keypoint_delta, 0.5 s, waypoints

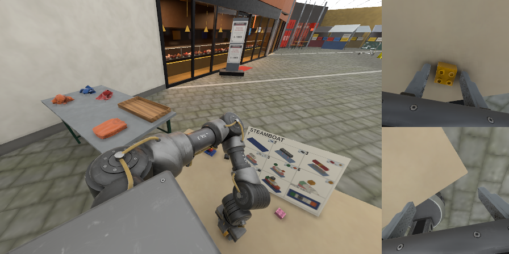R 584 531 -178, 0 100 0, 55 0 -83, 110. L 147 672 184, -1 100 0, 51 1 -86, 52. Base. Head 56 36. Camera 694, 0 59 81, 100 0 0

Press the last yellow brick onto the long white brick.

R500500500 L500502500485500525516501473 B500500500
